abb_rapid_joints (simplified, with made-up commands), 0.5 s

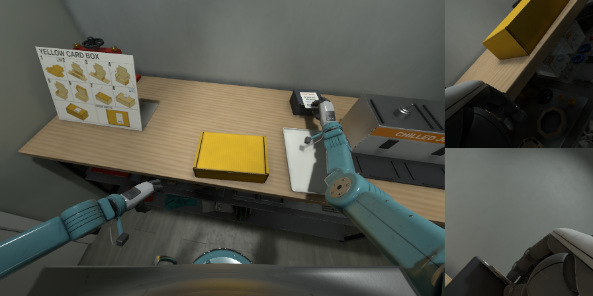R joints 46 8 35 36 114 -34 -133, 722 -406 836, 85 -4 -53, 53 -2 85, 2, tips 15 41 124, 21 58 125, 4 59 126. L joints -8 62 -31 125 13 -31 34, 344 242 742, 12 -7 -99, -86 49 -14, 52, tips 15 -13 124, 21 -81 126, 4 -80 125. Torso joints 285. Base. Head 0 54. Camera 149 0 1330, 58 0 -81, 0 -100 0
T_ROB_R: MoveAbsJ [46.0,8.0,35.2,35.6,114.0,-34.0,-133.2], v10, fine, tool0;
T_ROB_R: g_MoveTo 2.1;
T_ROB_R: Set_thumb [15.3,41.1,124.0];
T_ROB_R: Set_index [21.4,57.8,125.5];
T_ROB_R: Set_middle [3.9,58.6,126.1];
T_ROB_L: MoveAbsJ [-8.0,61.5,-31.4,124.5,12.8,-31.4,34.0], v10, fine, tool0;
T_ROB_L: g_MoveTo 52.2;
T_ROB_L: Set_thumb [15.3,-13.1,124.0];
T_ROB_L: Set_index [21.3,-80.6,125.7];
T_ROB_L: Set_middle [3.9,-79.9,125.0];
Set_torso [285.2];
Set_base [0.0,0.0,0.0];
Set_head [0.0,54.5];

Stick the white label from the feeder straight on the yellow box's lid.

T_ROB_R: MoveAbsJ [44.4,7.2,35.0,39.4,113.9,-34.3,-131.7], v40, fine, tool0;
T_ROB_R: g_MoveTo 0.5;
T_ROB_R: Set_thumb [15.4,47.9,121.4];
T_ROB_R: Set_index [20.6,51.7,123.4];
T_ROB_R: Set_middle [4.0,54.2,124.4];
T_ROB_L: MoveAbsJ [-8.2,61.6,-31.3,124.6,12.6,-31.4,34.1], v10, fine, tool0;
T_ROB_L: g_MoveTo 52.1;
T_ROB_L: Set_thumb [14.5,-13.7,124.0];
T_ROB_L: Set_middle [4.0,-80.0,124.9];
